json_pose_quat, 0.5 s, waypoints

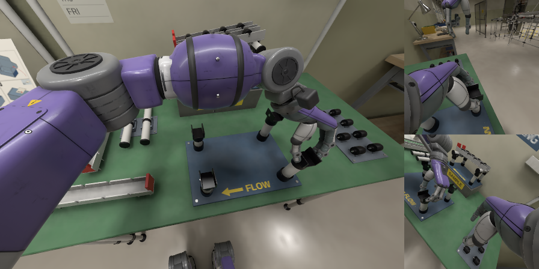R 249 -490 1097, 0 0 -100, 96 29 0, 28, tips 15 17 124, 15 76 126, 6 43 74, -10 40 66. L 273 -291 993, -46 -1 -89, 1 100 -2, 31, tips 15 -23 124, 23 -69 125, 6 -69 125, -10 -43 56. Base. Head -11 52. Camera 168 -15 1278, 60 -12 -79, -20 -98 0
{"right": {"position": [0.249, -0.490, 1.097], "rotation": [0.001, 0.594, 0.805, 0.002], "gripper": 0.028, "thumb": [0.015, 0.017, 0.124], "index": [0.015, 0.076, 0.126], "middle": [0.006, 0.043, 0.074], "ring": [-0.010, 0.040, 0.066]}, "left": {"position": [0.273, -0.291, 0.993], "rotation": [0.235, -0.008, -0.972, 0.007], "gripper": 0.031, "thumb": [0.015, -0.023, 0.124], "index": [0.023, -0.069, 0.125], "middle": [0.006, -0.069, 0.125], "ring": [-0.010, -0.043, 0.056]}, "base": [0.000, 0.000, 0.000], "head": [-0.199, 0.913]}

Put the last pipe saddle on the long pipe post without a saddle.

{"right": {"position": [0.249, -0.491, 1.097], "gripper": 0.027, "thumb": [0.015, 0.018, 0.124], "middle": [0.006, 0.043, 0.075]}, "left": {"position": [0.272, -0.291, 0.993], "gripper": 0.038, "thumb": [0.015, -0.019, 0.124], "index": [0.024, -0.072, 0.125], "middle": [0.006, -0.072, 0.125]}, "base": [0.001, -0.001, 0.000], "head": [-0.201, 0.913]}
